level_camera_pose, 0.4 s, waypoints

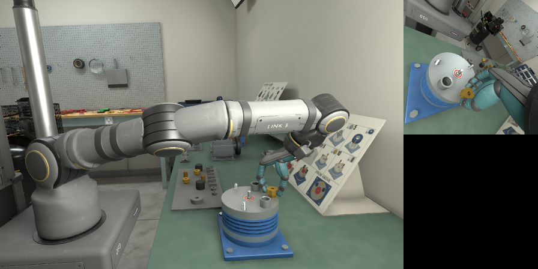R 161 251 531, 0 100 -1, -68 1 73, 21, tips 13 22 104, 20 57 105, 5 56 105. Base. Camera 368, -1 20 98, 100 4 0
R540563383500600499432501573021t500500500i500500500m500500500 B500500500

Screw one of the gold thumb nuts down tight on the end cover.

R540563383500600500516500599005t504533485i498484495m500484493
